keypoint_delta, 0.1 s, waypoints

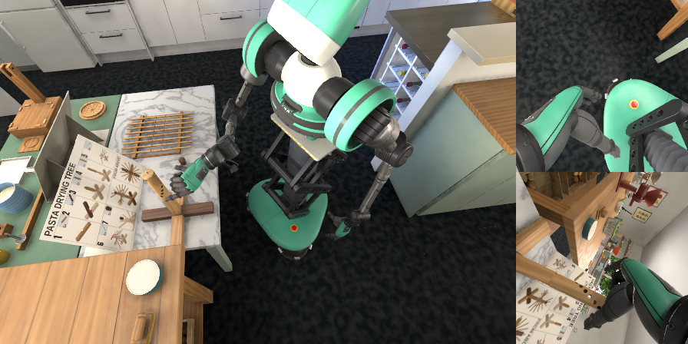R -303 679 388, -94 32 11, -10 3 -99, 72, tips 15 -12 123, 15 106 124, 6 43 76, -10 40 70, -22 38 64. L 333 1199 423, -36 72 59, 3 -62 78, 96, tips 15 12 123, 21 -106 124, 4 -106 125, -13 -107 122, -28 -104 102. Base. Camera 1718, -3 85 53, 100 3 0

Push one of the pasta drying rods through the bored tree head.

R500500501499500494501500503t500504501i500498501m500500500r500500497l500500497 L499499499501500501501501501t500500500i500500500m500500500 B500501499
